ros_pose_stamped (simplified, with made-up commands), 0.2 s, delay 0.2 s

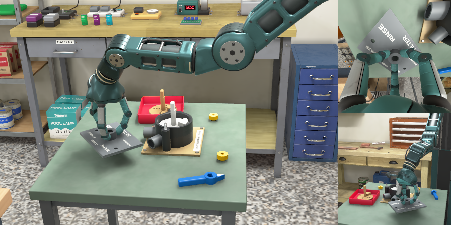R 640 136 935, 0 1 -100, -99 17 0, 26, tips 0 -20 151, 19 11 152, -19 11 152. Base. Camera -54 965 1485, 47 -77 -43, -86 -50 -4
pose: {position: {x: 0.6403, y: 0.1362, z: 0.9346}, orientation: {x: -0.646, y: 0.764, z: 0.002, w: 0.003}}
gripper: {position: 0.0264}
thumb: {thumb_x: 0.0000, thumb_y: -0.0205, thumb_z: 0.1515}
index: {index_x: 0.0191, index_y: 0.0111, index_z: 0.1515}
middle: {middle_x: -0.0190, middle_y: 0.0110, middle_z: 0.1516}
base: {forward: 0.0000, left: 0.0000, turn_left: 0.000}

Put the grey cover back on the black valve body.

pose: {position: {x: 0.6033, y: 0.0883, z: 1.0018}, orientation: {x: -0.534, y: 0.845, z: 0.000, w: 0.001}}
gripper: {position: 0.0114}
thumb: {thumb_x: 0.0000, thumb_y: 0.0004, thumb_z: 0.1404}
index: {index_x: -0.0080, index_y: -0.0044, index_z: 0.1340}
middle: {middle_x: 0.0092, middle_y: -0.0046, middle_z: 0.1333}
